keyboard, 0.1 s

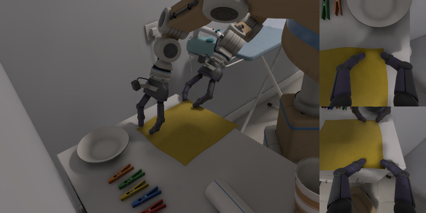R 40 489 726, -66 60 -46, -57 0 82, 36, tips 0 -26 146, 0 26 146. L -104 485 610, -37 87 -31, -63 1 78, 36, tips 0 27 146, 0 -26 147. Camera 1452, -8 56 82, 99 13 0

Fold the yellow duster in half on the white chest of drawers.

-
